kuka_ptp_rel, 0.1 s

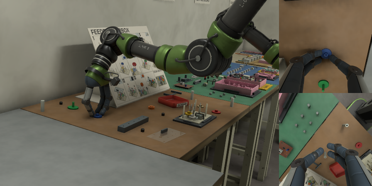R joints 4 -12 132 -25 -88 -145, 404 -289 118, -1 0 -100, -71 70 0, 8, tips 0 -13 145, 12 12 147, -12 12 147. L joints -8 23 73 -39 -94 -94, 608 217 18, -1 -2 -100, 14 99 -2, 18, tips 0 18 146, 12 -17 146, -12 -17 147. Torso joints 618. Base. Camera -87 1169 391, 48 -84 -25, -86 -51 9

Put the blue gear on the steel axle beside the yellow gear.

R: GRIP(8.0)
L: GRIP(16.6)
L: SET_thumb({thumb_x 0.0, thumb_y -2.6, thumb_z 0.0})
L: SET_index({index_x 0.0, index_y 2.1, index_z 0.0})
L: SET_middle({middle_x 0.0, middle_y 2.1, middle_z 0.0})
